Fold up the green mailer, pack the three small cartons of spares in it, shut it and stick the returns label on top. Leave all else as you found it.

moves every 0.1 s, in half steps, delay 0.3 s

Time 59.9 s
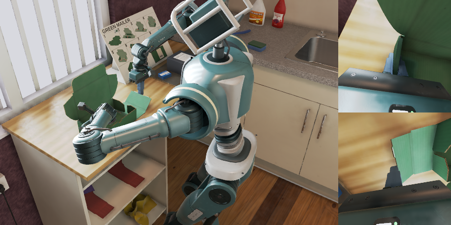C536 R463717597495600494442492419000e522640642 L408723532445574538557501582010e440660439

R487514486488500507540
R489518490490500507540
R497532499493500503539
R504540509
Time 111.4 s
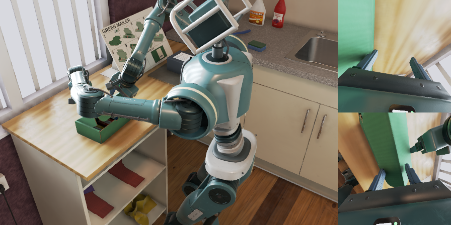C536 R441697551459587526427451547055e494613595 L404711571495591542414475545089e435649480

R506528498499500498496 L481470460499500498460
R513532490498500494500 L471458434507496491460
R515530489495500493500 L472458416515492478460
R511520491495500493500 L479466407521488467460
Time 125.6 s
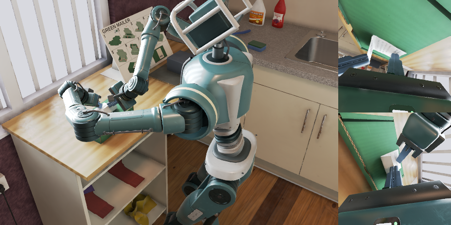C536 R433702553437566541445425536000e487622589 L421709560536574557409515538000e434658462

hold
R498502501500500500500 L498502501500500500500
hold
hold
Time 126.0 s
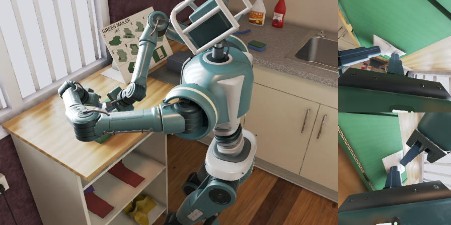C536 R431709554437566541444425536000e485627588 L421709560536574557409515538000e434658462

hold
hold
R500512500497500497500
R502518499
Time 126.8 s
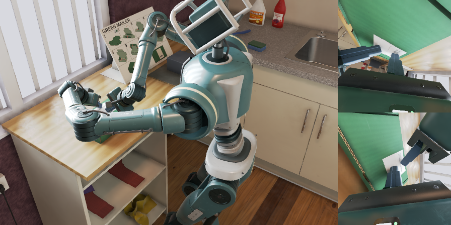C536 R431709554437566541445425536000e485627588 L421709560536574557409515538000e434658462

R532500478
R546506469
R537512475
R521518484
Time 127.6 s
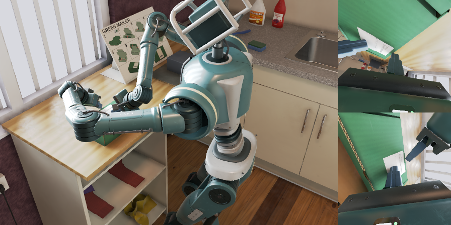C536 R438709550437566540445425536000e485627585 L421709560536574557409516538000e434658462

hold
hold
L502490499497506499500
L507480495497512499500
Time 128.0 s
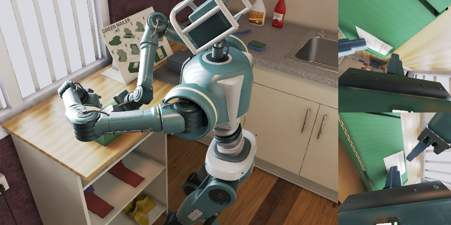C536 R438709550437566541445425536000e485627585 L421709560536574557409515538000e434658462

L526484484500510500500
L542496475500504500500
L529510481
L509520492
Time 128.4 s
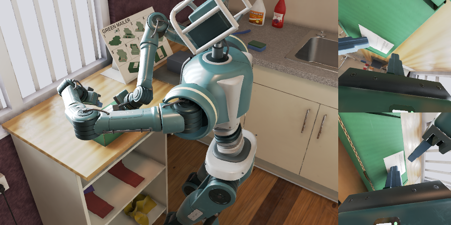C536 R438710550437566541445425536000e485627585 L422707560539574555410516542000e434657463

L502522499
R506510498 L500518500
R504500498 L500516500
R504488498
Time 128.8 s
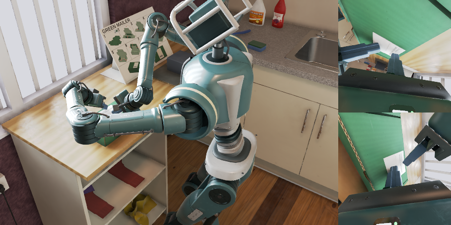C536 R438710549437566541445425536000e485627585 L428709556540574554411516543000e435658458

R506482498
R510478493
R515476489
R520474485
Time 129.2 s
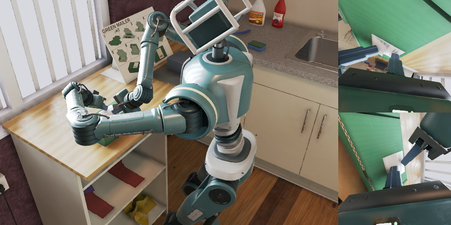C536 R438708549437567540444425536000e485626586 L428709556540574555411516543000e435658458

R525474483
R528472479
R524474481
R520476485
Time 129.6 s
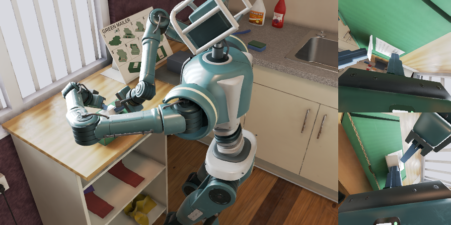C536 R442704547438568540443427537000e486623585 L427709557540573555411515543000e435658458

R515482489
R508490494
hold
hold
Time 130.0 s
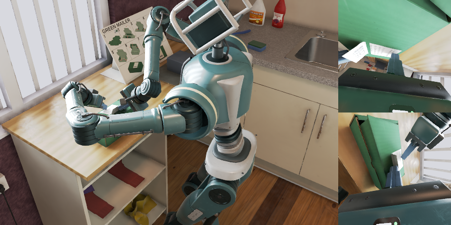C536 R448698543438568540443426537000e488620583 L427709557540573555411516543000e435658458

hold
hold
hold
R498502501
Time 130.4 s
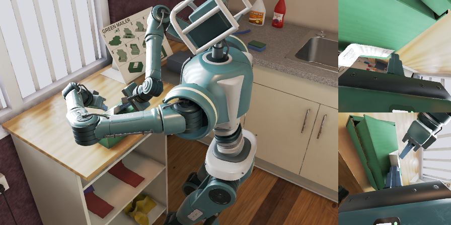C536 R449697542438567540443426537000e488619583 L428710556540574555411516543000e435659458

hold
R498502501
hold
hold
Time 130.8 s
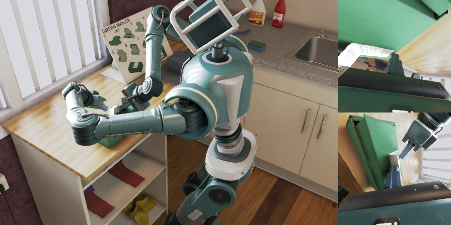C536 R449697542438567540443426537000e488619583 L428710556540574555411516543000e435659458

L504496498497502499500
L507480497498504501500
L519466489498504501500
L531464480
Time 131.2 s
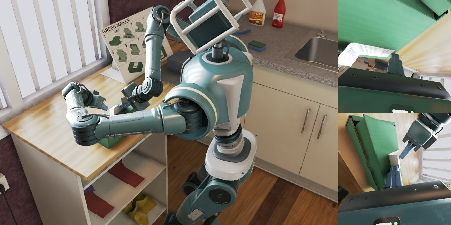C536 R448697542438567540443426537000e488619583 L428710556540574555411516543000e435659458

L538472473500502500500
L541484469
L536494473e508490464
L530500478e509488474
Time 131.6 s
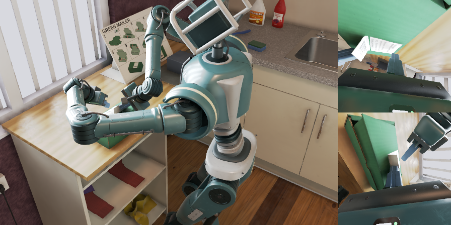C536 R448697542438567540443426537000e488619583 L432704554541574553412517545000e435655455

Re503496497 L517500488e504494485
hold
hold
L500502500
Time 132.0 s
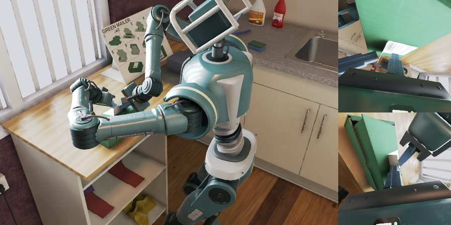C536 R448697542438567540443426537000e488619583 L440702548541574553412516545000e437653447

L500502500
L500506500
L500510500
L500512500
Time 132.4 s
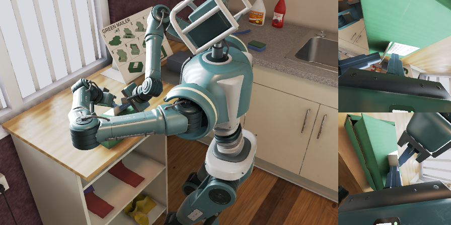C536 R448697542438568540443426537000e488618582 L441701548541574553412517545000e437653447

L500512500
L502512499
L502510499
L502510499
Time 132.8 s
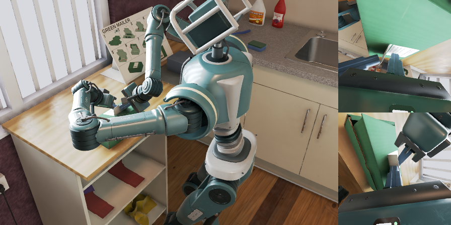C536 R448697542438568540443426537000e488618582 L441703548541574553413517546000e437654447

L503516497
L505518496
L505516496
L503516497
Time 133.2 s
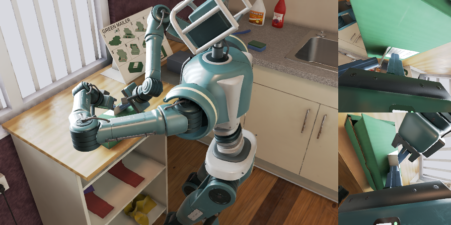C536 R448697542438568540443426537000e488618582 L441705548541574553412516545000e437654447

L503516497
L503516497
L503516497
L503518497
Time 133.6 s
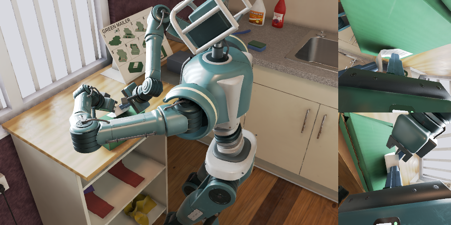C536 R448697542438568540443426537000e488618582 L441707547541574553412516545000e437656446

L503518497
L503520497
hold
hold
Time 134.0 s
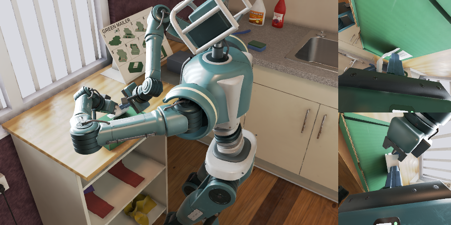C536 R448697542438567540443426537000e488618582 L442709547541574553412516546000e437657446

R500502500500500500514
R504506498 L503522497
R506508498 L503524497
R504506498
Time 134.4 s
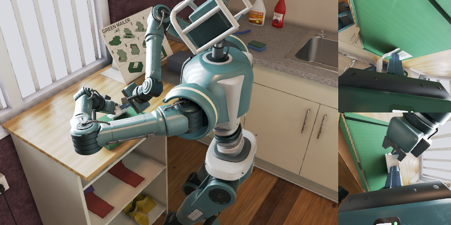C536 R448697542438567540443426537000e488618582 L442709547541573554412515546000e437657446

R500504500 L503526497
R498500501
R498496501
R498492501
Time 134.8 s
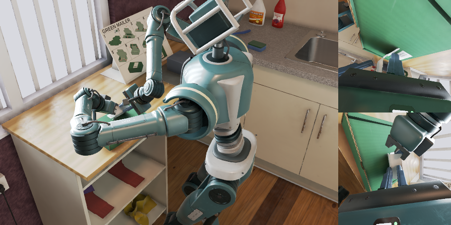C536 R450698541438567540444426536014e488619581 L442709547541573554412515546000e437657446

R498490501
R496492502
R496494502
R498494501
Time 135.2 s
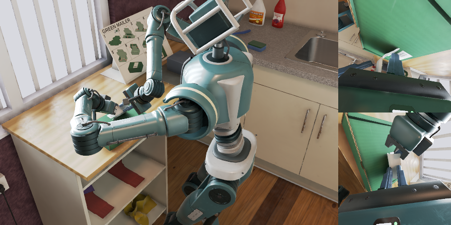C536 R450698541438567540444426537014e488619582 L442709547541573554412515546000e437657446

R498496501
R497496499
R497496499
R498496501
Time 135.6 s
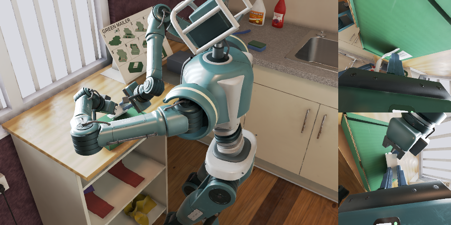C536 R450696542438567540444426537014e488618582 L442709547541573554412515546000e437657446

R498496501
R498496501
R496494502
R496494502
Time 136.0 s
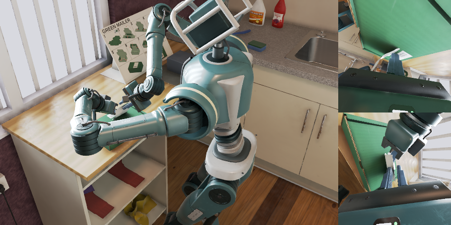C536 R450695541438567540444426537014e489617582 L442709547541573554412515546000e437657446

R498496501
R498496501
R498494501
R496492502
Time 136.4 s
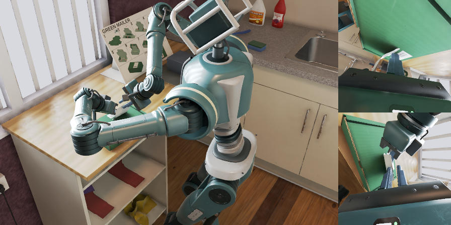C536 R450693541438567540443426537014e489616583 L442709547541573554412515546000e437657446

R496490502
R498488501
R498490501
R498494501
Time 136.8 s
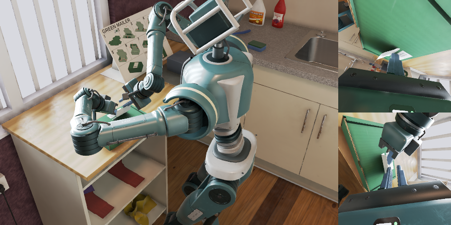C536 R450692541438567540443426536014e490616583 L442709547541573554412515546000e437657446

hold
R498500501
hold
hold
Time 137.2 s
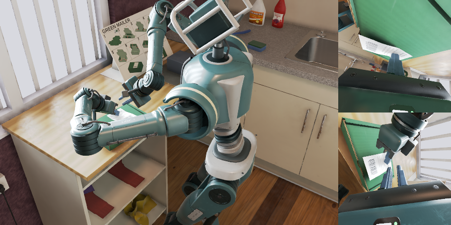C536 R450689541438567540444426537014e490614584 L442709547541573554412515546000e437657446

hold
hold
R496502502
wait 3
R496516500500506500486
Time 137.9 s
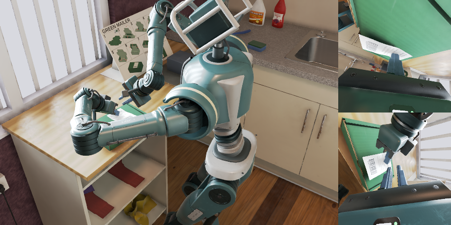C536 R450689541438567540444426536014e491614584 L442709547541573554412515546000e437657446

R496532500500514500500
R496542500500522500500
R496550500500524500500
R494554501500514500500
R493552503500504500500
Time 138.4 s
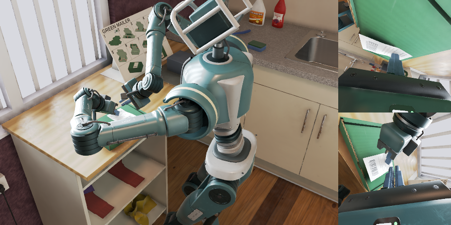C536 R449692541439567542445426538005e489617582 L442709547541573554412515546000e437657446

R493542505e487534499
R494534502499500498500e486540508
R495530504e489534509
R495524504
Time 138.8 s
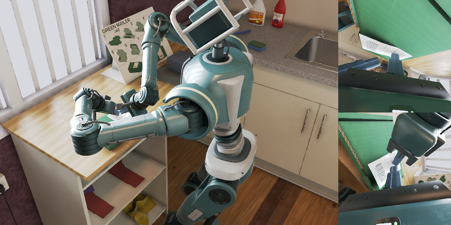C536 R448704542445567550451426545000e485624576 L442709547541573554412515546000e437657446

R498516501
R498512501
R501504497498500496500
R506496493496500495500
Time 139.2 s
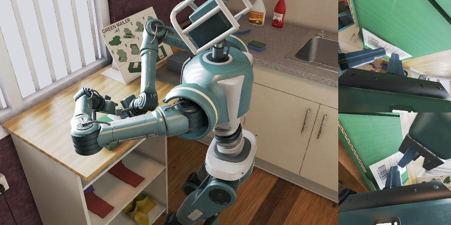C536 R448709542445567550451426545000e483631577 L441709547541573554412515546000e437657446

R520496480491500489500
R529500472487500486500
R523508477488500488500
R510514489492500491500
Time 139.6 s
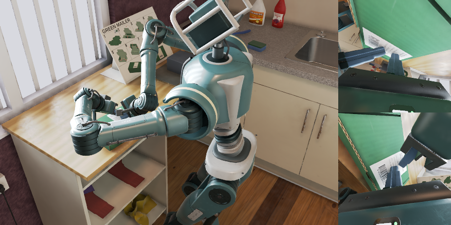C536 R449709541446568549450427546000e483631577 L442709547541573554412515546000e437657446

R503512497
R501508497
hold
R501508497
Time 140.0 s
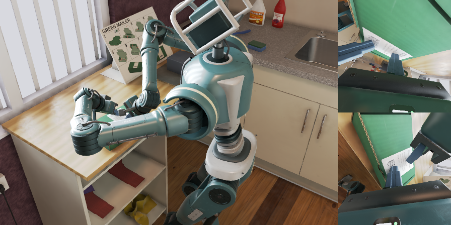C536 R454710537452576544444435551000e482632578 L442709547541573554412515546000e437657446

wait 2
R499508498 L504522498
R498510501 L502518499
R490510507497498497500 L495516504496500500500
R480508515497496499500 L485516511496498500500
R469508524499492498500 L471516519497494499500
R463510531499492498500 L465516524497492499500
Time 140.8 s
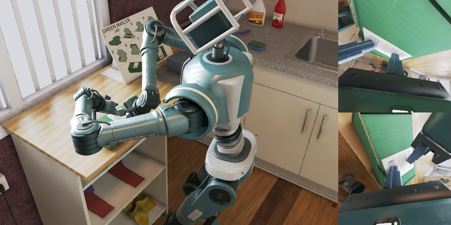C536 R454710537452576544444435551000e482632578 L442709547541573554412516546000e437657446

R460510533500492500500 L461518526498490501500
R460508533500492500500 L461518526498490501500
R464510529500492500500 L466518523
R471510524 L473518518498494501500
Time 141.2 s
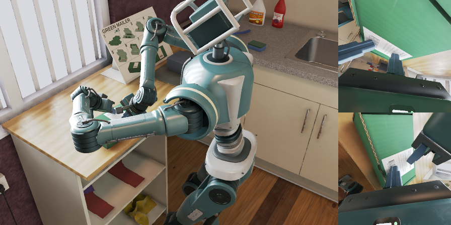C536 R449710540451577541441436550000e483631583 L437709550540573555411516542000e436658450

R479510518500496500500 L481518512
R484510513 L487518506
L493518503496498500500
hold
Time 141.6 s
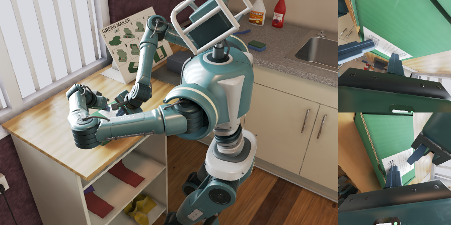C536 R443710545449577539439436547000e484631588 L430709555537573557409516538000e435658454

hold
R501480508502500499520 L492492491497500499520e499484498
R513452516502500499540 L482466479497500499540
R536438537500500500540 L467446460498500501540
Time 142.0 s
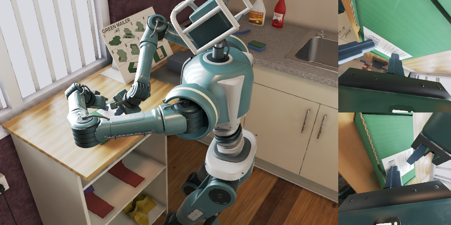C536 R442710546448577538438436546000e484631589 L429709556536574557408516537000e435658455

R556444559500500500540 L460444439501500502538
R563452571500500500532 L452450429
R564458572 L449460428
R556466563e558466562 L458468440
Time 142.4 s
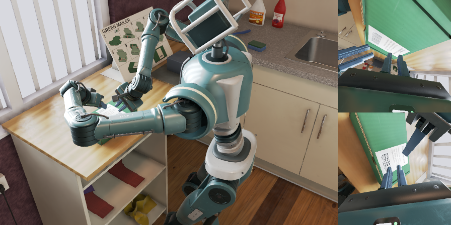C536 R445702551449577538438436545018e488624595 L425703551536574556409517537021e436654452

R544472551 L466476452
R531480537 L473482464
R522486525 L483488475
R513494514 L493494488
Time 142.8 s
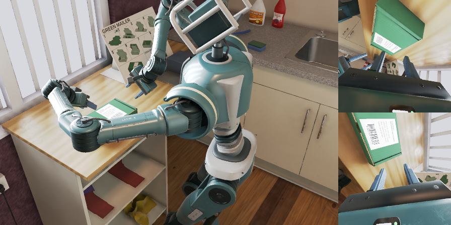C536 R459692566448577537438436546050e500616611 L415693536536574557408516537050e438652443

hold
hold
L498502501
hold
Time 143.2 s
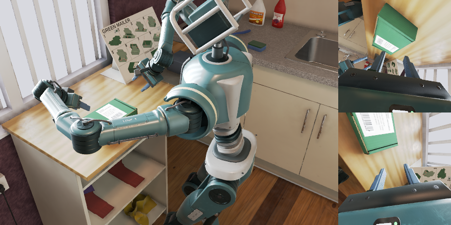C536 R464689572448577538438436546050e506614617 L411690530536574557408516537050e439651441

L500502500
hold
hold
R502500499 L500502500
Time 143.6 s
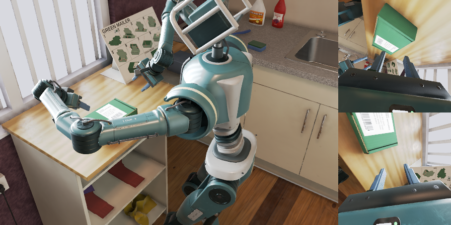C536 R464689572449577538438436545050e506614617 L411690530536574557408516537050e439651441

hold
hold
hold
hold
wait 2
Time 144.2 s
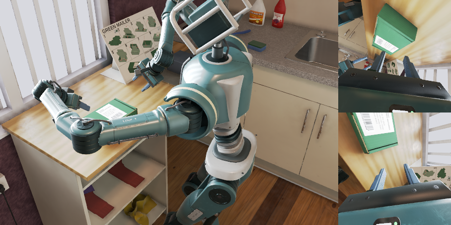C536 R464689572449577538438436545050e506614617 L411690530536574557408516537050e439651441

hold
hold
hold
hold
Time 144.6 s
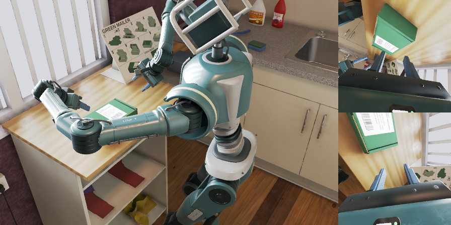C536 R464689572449577538438436545050e506614617 L411690530536574557408516537050e439651441

hold
hold
hold
hold
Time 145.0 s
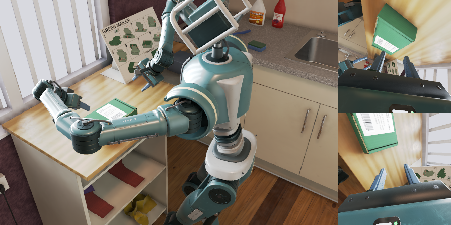C536 R464689572449577538438436545050e506614617 L411690530536574557408516537050e439651441

done
